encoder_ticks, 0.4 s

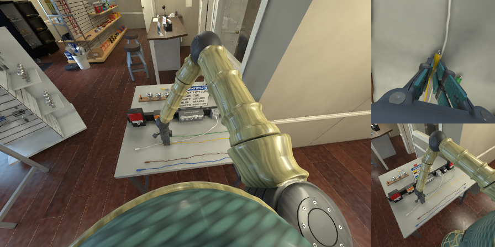R joints 110 13 22 103 -75 -26 -2, 683 -140 22, 1 -1 -100, 94 -34 1, 11. Torso joints 844. Base. Camera 122 -34 842, 61 -29 -74, -43 -90 0
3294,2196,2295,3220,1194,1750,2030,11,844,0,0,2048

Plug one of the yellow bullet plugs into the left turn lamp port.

3306,2239,2331,3222,1259,1727,2006,0,844,0,0,2048
